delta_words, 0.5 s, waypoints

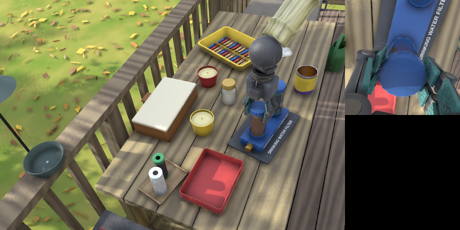R 180 727 686, 0 100 2, 77 1 -63, 56. Base. Camera 889, -10 71 69, 99 14 0

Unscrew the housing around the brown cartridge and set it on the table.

R near 1 ccw 65 tipright 1 close 10 B500500500
